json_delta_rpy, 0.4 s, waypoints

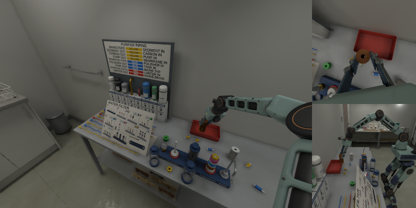R 713 135 172, 37 22 -90, 51 -86 0, 42. Base. Camera 0 174 741, 75 37 -55, 44 -90 0

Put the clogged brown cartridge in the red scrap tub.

{"arm": {"position": {"x": 39.0, "y": 29.8, "z": -12.6}, "rotation": {"roll": -0.1, "pitch": 0.0, "yaw": -0.1}, "grip": 0.19}, "base": {"forward": 0.1, "left": 0.0, "turn_left": 0.0}}
